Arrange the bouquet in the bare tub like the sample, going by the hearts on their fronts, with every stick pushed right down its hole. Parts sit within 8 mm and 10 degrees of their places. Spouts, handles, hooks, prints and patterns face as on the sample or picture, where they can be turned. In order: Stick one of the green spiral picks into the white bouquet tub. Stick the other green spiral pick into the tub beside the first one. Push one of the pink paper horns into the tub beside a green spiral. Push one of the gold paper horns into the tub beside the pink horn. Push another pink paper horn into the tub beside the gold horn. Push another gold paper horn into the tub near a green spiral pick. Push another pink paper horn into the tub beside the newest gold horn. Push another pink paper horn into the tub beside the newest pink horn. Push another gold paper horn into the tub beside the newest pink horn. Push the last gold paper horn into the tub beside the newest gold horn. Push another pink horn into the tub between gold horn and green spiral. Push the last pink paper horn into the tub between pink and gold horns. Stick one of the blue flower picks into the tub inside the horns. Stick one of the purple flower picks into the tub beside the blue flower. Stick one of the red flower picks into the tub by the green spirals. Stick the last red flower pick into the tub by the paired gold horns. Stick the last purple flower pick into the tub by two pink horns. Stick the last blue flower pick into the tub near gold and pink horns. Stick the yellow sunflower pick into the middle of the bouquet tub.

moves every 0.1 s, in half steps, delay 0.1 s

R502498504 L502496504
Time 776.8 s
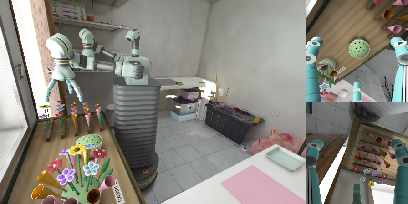C521 R380548524501600500526500403142t500418647i571541647m429541647e363505591 L398564411500600500474500596142t500582647i571459647m429459647e388529476

R502492504 L503490502
R502478504e500482500 L503476502e501484498
R502458501e500464500 L502458501e501466498
R502444501e500448500 L500444503e500452500
R503442502e498448499 L502442504e498452499
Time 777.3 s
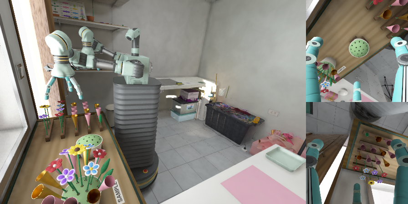C521 R380542524501600500526500403142t500418647i571541647m429541647e364500591 L398559411500600500474500596142t500582647i571459647m429459647e388523476

R502454504e496456499 L502452504e498460499
R502472504 L503470502
hold
hold
hold
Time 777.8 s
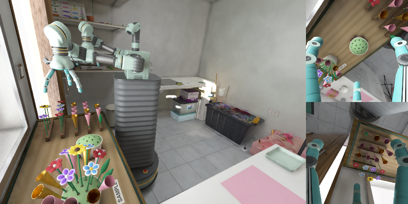C521 R380537524501600500526500403142t500418647i571541647m429541647e363494591 L398553411500600500474500596142t500582647i571459647m429459647e387518476

R503494502
L502494504
hold
B497503505
B492510516
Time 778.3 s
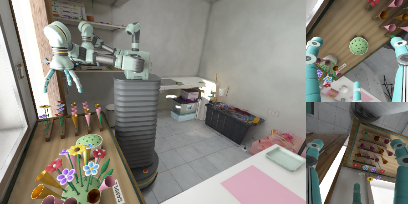C521 R380537524501600500527500404142t500418647i571541647m429541647e364494590 L399553411500600500473500596142t500582647i571459647m429459647e388518476

B484518530
B477527543
B470534555
B464540566
B459544574
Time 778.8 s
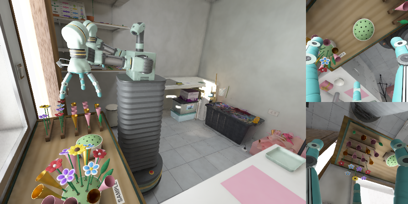C521 R401537501501600500541500409142t500418647i571541647m429541647e375494563 L437553392500600500459500591142t500582647i571459647m429459647e417517454

B456547579
B454548582
B454548582
B455546580
B459544575
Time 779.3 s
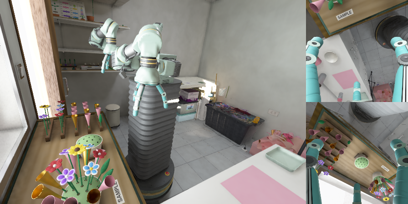C521 R447537468500600500564500424142t500418647i571541647m429541647e404494521 L512553373500600500435500576142t500582647i571459647m429459647e474517428

B463540568
B469535558
B475528546
B482520533
B490511519
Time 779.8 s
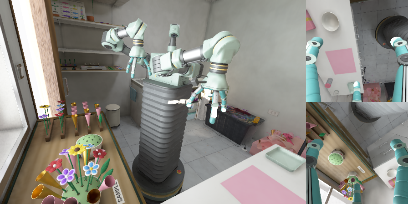C521 R483537454500600500578500437142t500418647i571541647m429541647e429494499 L564553373499600500422499563142t500582647i571459647m429459647e516517420

hold
hold
hold
hold
hold
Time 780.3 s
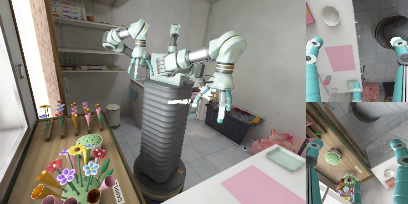C521 R483537454501600500578499438142t500418647i571541647m429541647e431494497 L565553374501600500421500562142t500582647i571459647m429459647e519518420

hold
hold
hold
hold
R479512505t500503500i497498500m503498500 L502502521
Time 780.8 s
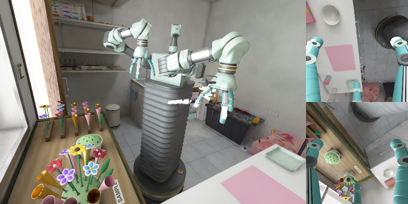C521 R485537454500600500579500438142t500418647i571541647m429541647e432494497 L567553374500600500421500562142t500582647i571459647m429459647e519518419

R464528509500498500500t500512500i490494500m510494500 L510508541
R443552511500494500500i490494500m510494500 L523518571
R428570515500488500500t500510499i491495499m509495499 L526522590
R417584516500486500500t500506500i491495500m509495500 L532528607
R413590518500484500500t500505500i490494500m510494500 L531530614
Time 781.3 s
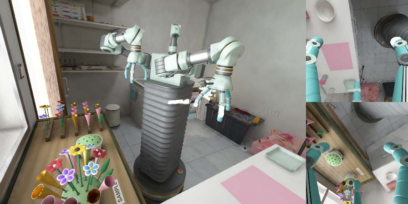C521 R473548455501600501582500442116t500433647i557533647m443533647e423502503 L571557387500600500421500562142t500582647i571459647m429459647e515519423

R413590518499486502500t500505500i490494500m510494500 L532532617
R414590520499488502500t500507500i490494500m510494500 L533532615e484506516
R414588520499490502500t500508500i490494500m510494500 L532530609
R414590520500492500500t500508500i490494500m510494500 L531528601
R413590518500494500500t500508500i490494500m510494500 L525522582
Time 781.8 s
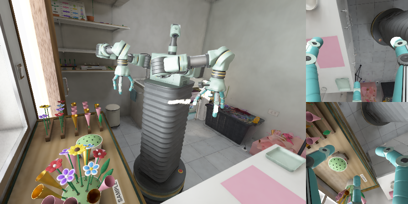C521 R454568459500600500587500450085t500444647i541524647m459524647e412515515 L578564411500600499421500562142t500582647i571459647m429459647e512520426

R414590517500494500500t500509500i489494500m511494500 L520516561
R414588517t500509500i489494500m511494500 L513508534
R415588515499496502500t500511500i489494500m511494500
R415590515499496502500t500512500i489494500m511494500
R418590515t500512500i495497500m505497500
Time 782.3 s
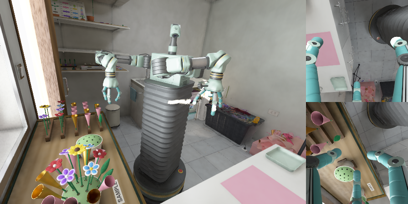C521 R435588462501600500588500453050t500460647i525515647m475515647e406526526 L580567419500600500421500562142t500582647i571459647m429459647e513521425

R419590516500496500500t500512500i496497500m504497500
R425586515500496500500t500512500
R440572511t500508497i487493495m513493495
R460554508499498502500t500503500i499500500m501500500
R480530503t500502501 L503498502
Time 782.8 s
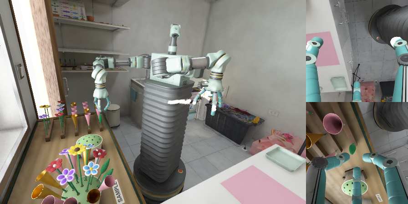C521 R419606465501600500589499455026t500475645i516509645m484509645e404536533 L580567419500600500421500562142t500582647i571459647m429459647e513521425

Rt500501501i505503502m495503502 L503498502
hold
hold
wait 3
R504494501 L504496501
L506496502
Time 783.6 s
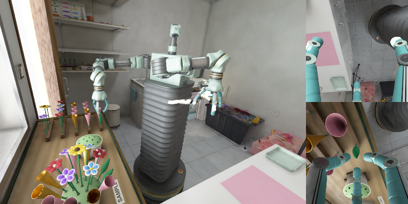C521 R418608465500600500590500456032t500476646i521512647m479512647e404537533 L580567419500600500421500562142t500582647i571459647m429459647e513521425

hold
hold
hold
hold
R498510503500498500500
R495524504
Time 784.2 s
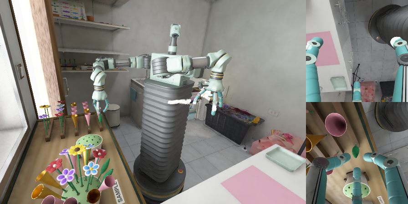C521 R419608465500600500590500456032t500476646i521512647m479512647e404537533 L581566419500600500421500562142t500582647i571459647m429459647e513520425

R495542504
R498548503
R502546501
R502538501
R503524502
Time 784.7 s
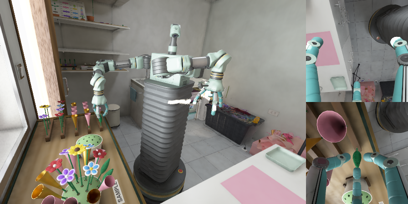C521 R418617465501600500590500456032t500476646i521512647m479512647e405543533 L581566419500600500421500562142t500582647i571459647m429459647e513520425

R503510502
hold
hold
Rt500504500i496498500m504498500
Rt500511500i491495500m509495500
Rt500503499i495497498m505497498
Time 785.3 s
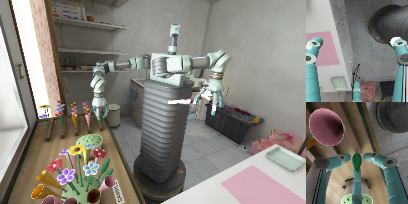C521 R418619465500600500590500456024t500480647i518510647m482510647e405544533 L581566419500600500421500562142t500582647i571459647m429459647e513520425

Rt500502500i497498500m503498500
Rt500501500i499499500m502499500
Rt500505499i494497498m506497498
Rt500508497i490494495m510494495
Rt500508496i489494494m511494494
hold
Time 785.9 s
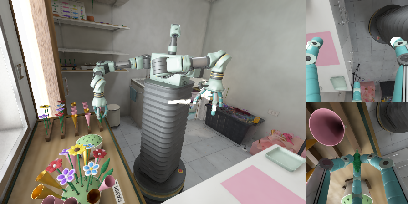C521 R418619465500600500590500456016t500484646i514507646m486508646e405544533 L581566419500600500421500562142t500582647i571459647m429459647e513520425

hold
R502474501
R503450500
R506424499500498503500
R513416492501496506500
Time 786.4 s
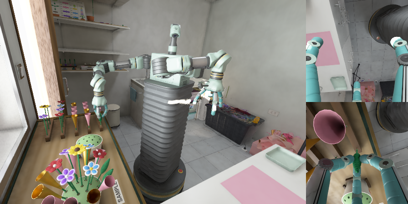C521 R418614465500600500590500456015t500485646i513507646m486508646e404540533 L581566419500600500421500562142t500582647i571459647m429459647e513520425

R535416469499492514500
R558424440498486523500
R578444413499482532500
R585464399499478536500
R587482390499478539500
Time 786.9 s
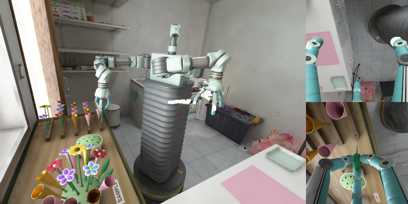C521 R427599455486599499592513464015t500485646i513507646m486508646e410530516 L581566419500600500421500562142t500582647i571459647m429459647e513520425

R585492389498476540500
R584496390498476540500
R584498393496478539500
R584500393496478536500
R580502400495480534500
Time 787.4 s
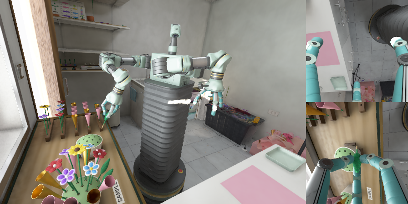C521 R444598430458591494590540480015t500485646i513507646m486508646e432525487 L581567419500600500421500562142t500582647i571459647m429459647e513520425

R563508420497482528500e611502422
R540514445498486523500e585500448
R517512473e550498472
hold
hold
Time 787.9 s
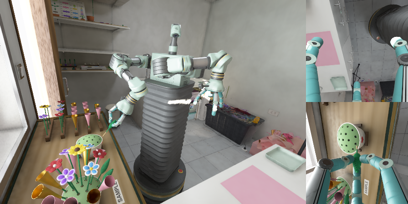C521 R454600415444582488583555489015t500485646i513507646m486508646e449525476 L581567418500600500421500562142t500582647i571459647m429459647e513520425

hold
hold
hold
hold
R500498503
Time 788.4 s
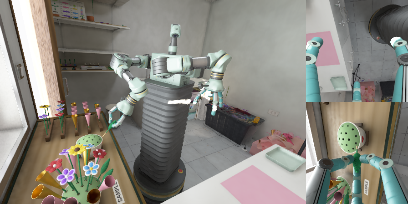C521 R454600415444582487583555489015t500485646i513507646m486508646e449525476 L581567419500600500421500562142t500582647i571459647m429459647e513520425

R499498504
hold
hold
R486506502498500499500
R476512502500498497500i490496495m510494494
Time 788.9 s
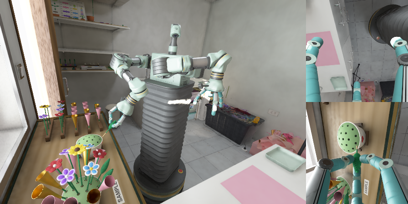C521 R453601415444582487583555489015t500485646i513507646m486508646e449525476 L581567419500600500421500562142t500582647i571459647m429459647e513520425

R472518502
R476516502
R484514501498500499500
R490510500
R493510500
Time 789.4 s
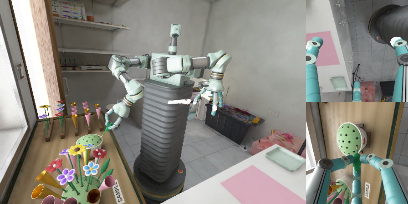C521 R449604415445583487584554489015t500485645i513508646m486508646e446528477 L581567419500600500421500562142t500582647i571459647m429459647e513520425

R492512501
hold
R493506503
hold
hold
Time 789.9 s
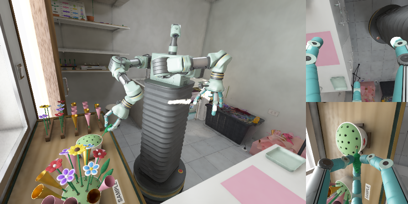C521 R448606414445583486584554489015t500485645i513508646m486508646e445530477 L581567419500600500421500562142t500582647i571459647m429459647e513520425

hold
R496504502t500508497i489495495m512493494
R492510501t500509496i488494494m513493493
R484518501
R480522500
R478524499
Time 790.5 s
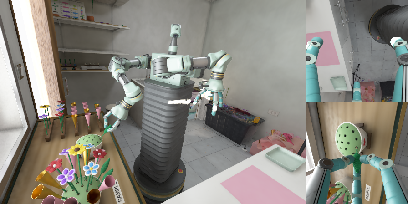C521 R446608414445583486584554489015t500485645i513508646m486508646e445532478 L581567419500600500421500562142t500582647i571459647m429459647e513520425

R481522499
R487514501
R490512503
hold
hold
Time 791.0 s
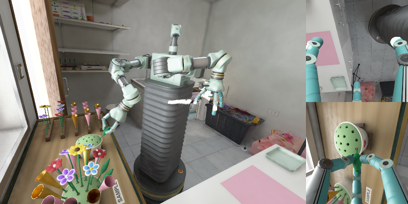C521 R445610414445582486584554489014t500485645i513508646m486508646e445533478 L582567419500600500421500562142t500582647i571459647m429459647e513521425

R493506503t500506497i491495495m510494495
R495502504t500502499i497498499m503498499
R498498503t500499500i501500500m499500500
R499494504t500498500i502501500m498501500
R507484507t500497500i503502500m497502500
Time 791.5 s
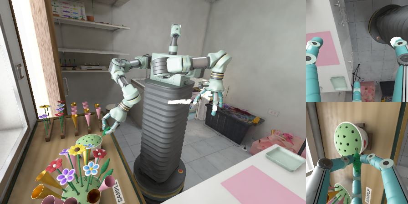C521 R445610414445583486584554489017t500484645i514508646m485508646e445533478 L581567419500600500421500562142t500582647i571459647m429459647e513521425

R517470510t500496500i503502500m497502500
R534444515t500495501i505503501m496503501
R544426522501496498500t500495501
R529418545506486495500i503502501
R500426572511478488500m498501500
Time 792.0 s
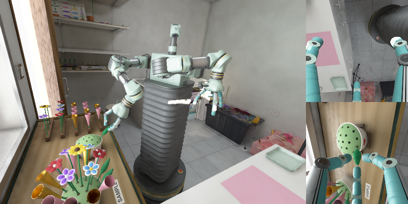C521 R451600417446583486584553492030t500477646i520512646m480512647e444524478 L581567419500600500421500562142t500582647i571459647m429459647e513520424

R467444597513470485500
R448462613516466482500i501500500
R438478620516464482500
R434488623517464483500
R435498621517466483500t500499500
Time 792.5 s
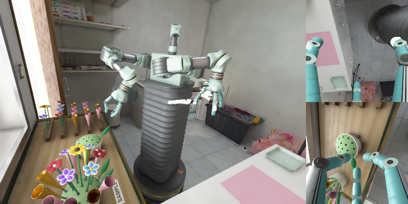C521 R443592437459590483589543515032t500476646i521512647m479512647e422515500 L581566419500600500421500562142t500582647i571459647m429459647e513520425

R434504620517466483500
R432512619517468483500
R430514617514468483500
R429520616513470485500
R428520613513470485500e460508634
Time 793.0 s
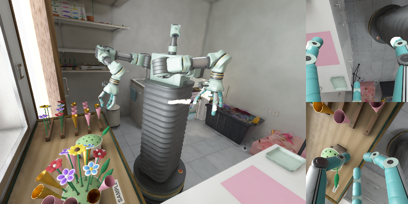C521 R429594463475596486586528542033t500475646i521512647m479512647e406516530 L581566419500600500421500562142t500582647i571459647m429459647e513520425

R427522612515472486500
R426522609514472488500
R424522608514474488500
R421522606511476488500
R420522605511476488500
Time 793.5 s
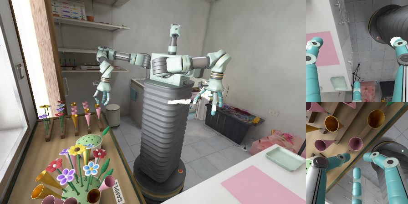C521 R413599487488599491578515561033t500475646i521512647m479512647e401518558 L581566419500600500421500562142t500582647i571459647m429459647e513520425

R418524604510476490500
R419524599510476490500
R421524593510478490500
R436522575509482491500
R454520553509484494500
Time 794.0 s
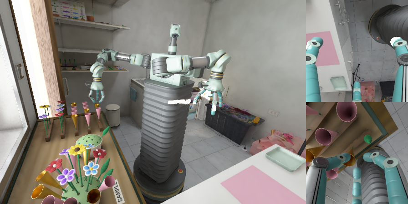C521 R394606510499600497566503575033t500475646i521512647m479512647e403522577 L581566419500600500421500562142t500582647i571459647m429459647e513520425

R477514528
hold
hold
R504496501500500500500
hold
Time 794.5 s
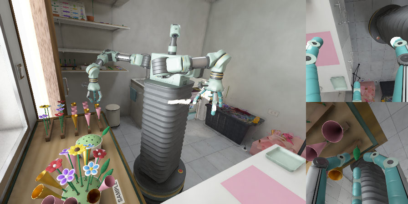C521 R391608514500600500563500578033t500475646i521512647m479512647e404523579 L581566419500600500421500562142t500582647i571459647m429459647e513521425

hold
R506510499
R510524497
R510538497
R507544497
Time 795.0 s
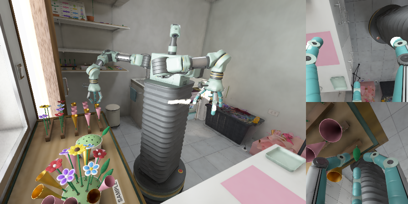C521 R392612513500600500563500578033t500475646i521512647m479512647e403525577 L581566419500600500421500562142t500582647i571459647m429459647e513520425

R503544500
R503538500
R503522502
hold
hold
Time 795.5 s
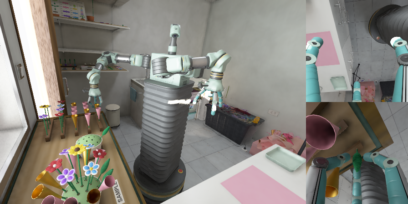C521 R392619513500600500563500578033t500475646i521512647m479512647e403528575 L581566419500600500421500562142t500582647i571459647m429459647e513520425

hold
R503496500
hold
R504496498
R504496498
R504496498
hold
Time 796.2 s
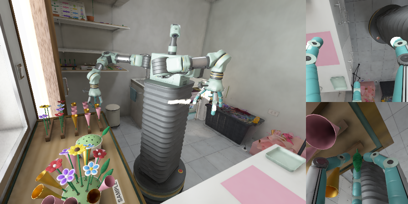C521 R392619513500600500563500578033t500475646i521512647m479512647e403528575 L581566419500600500421500562142t500582647i571459647m429459647e513520425

hold
Rt500503500i496498500m503498500
R503498502t500511500i491495500m510494500
Rt500502499i496498498m504498498
Rt500501500i498499500m502499500
R504498501t500504500i496498500m504498500
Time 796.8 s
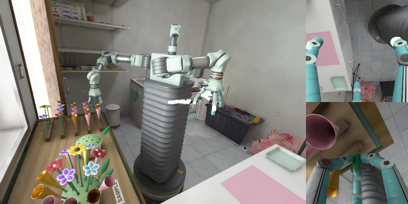C521 R392619513500600500563500578021t500480646i515509646m485509646e403528575 L581566419500600500421500562142t500582647i571459647m429459647e513520425

Rt500503501i497498501m502498501
Rt500504500i497498500m504498500
Rt500502499i496498498m503498498
Rt500505497i492495495m508495495
Rt500508495i489493493m511493493
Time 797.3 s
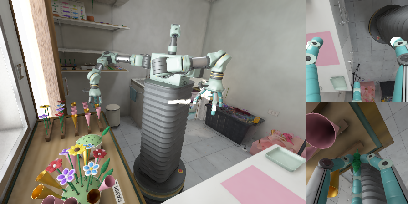C521 R392619513500600500563500578016t500483646i513507646m487508646e403528575 L581566419500600500421500562142t500582647i571459647m429459647e513520425

Rt500508496i490494494m510494494
hold
Rm509495495
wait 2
R502474501
R503450500
R506424499
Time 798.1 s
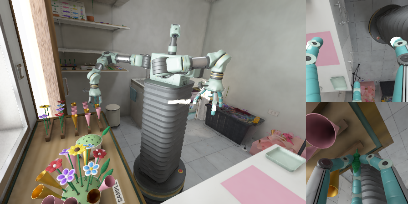C521 R392616513500600500563500578015t500483646i513507646m487508646e403527576 L581566419500600500421500562142t500582647i571459647m429459647e513520425

R515412496
R541408488499500502500
R570414474498502503500
R594434455496502505500
R602454438494502505500
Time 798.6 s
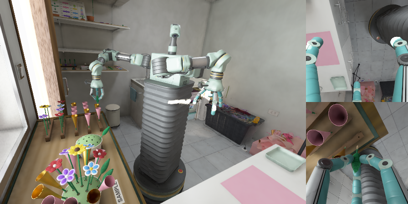C521 R401599509498600498563502577015t500483646i513507646m487508646e404521578 L581566419500600500421500562142t500582647i571459647m429459647e513520425

R602472420493504507500
R595484409490504507500e488482400
R588490398489504509500
R582496394487504511500
R572496389486506512500
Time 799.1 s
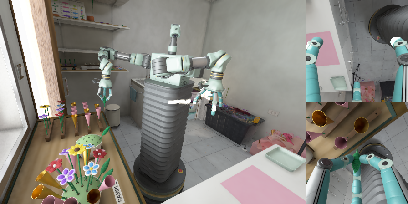C521 R422595487491599491565513575015t500483646i513507646m487508646e401517557 L581566419500600500421500562142t500582647i571459647m429459647e513521425

R567496386483508513500
R564496384482508514500i492494495m509494495
R563496382479508515500
R558496382478508516500e536504371
R555496382477508518500e543504376
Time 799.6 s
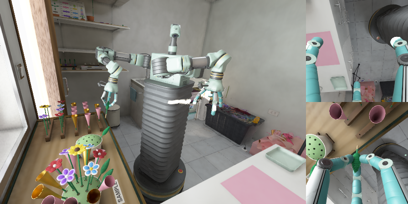C521 R433595463480596480567528569015t500483646i513507646m487507646e405518529 L581566419500600500421500562142t500582647i571459647m429459647e513520425

R555496382475508521500e553504375
R555500382474510523500e562510377
R551510384471512523500
R544516391471512523500
R528526417475508521500
